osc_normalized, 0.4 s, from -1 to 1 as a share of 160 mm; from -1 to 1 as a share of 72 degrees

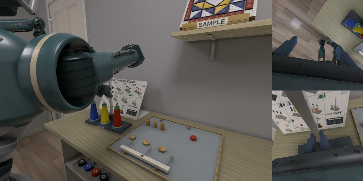R 579 -85 990, 74 -25 -63, -32 -95 -1, 14. L 494 308 1231, 0 0 -100, 0 -100 0, 110. Base. Camera -224 -430 1217, 96 20 -22, 20 -98 -1

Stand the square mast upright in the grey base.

[-0.001, 0.000, -0.065, 0.000, 0.000, 0.000, 0.99, 0.000, 0.000, 0.000, 0.000, 0.000, 0.000, -1.00, 0.000, 0.000, 0.000]
